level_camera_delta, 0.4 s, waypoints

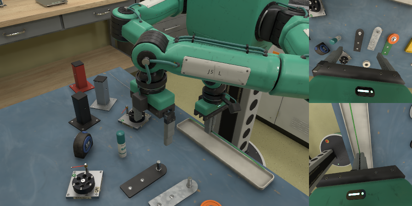R 173 593 675, 0 100 0, -78 0 -63, 2. L -9 453 523, 0 100 0, 63 0 -77, 110. Camera 648, 0 59 81, 100 1 0

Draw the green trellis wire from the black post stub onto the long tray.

R499500501500500500498 L500500500500500500500
